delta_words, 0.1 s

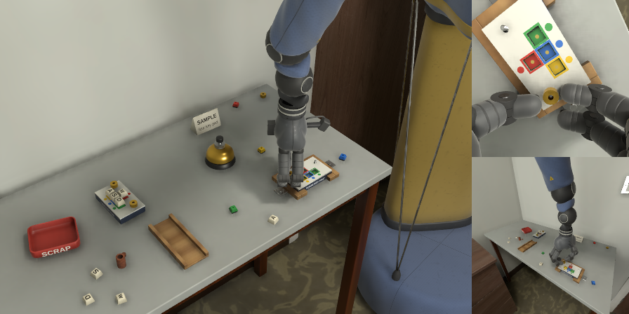R 116 893 1012, 0 100 1, 2 1 -100, 17, tips 0 -21 159, 15 20 161, -15 19 159. Camera 919, 0 64 77, 100 0 0

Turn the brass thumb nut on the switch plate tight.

R down 1 tipaway 0 close 1t500500500i500500500m500500500
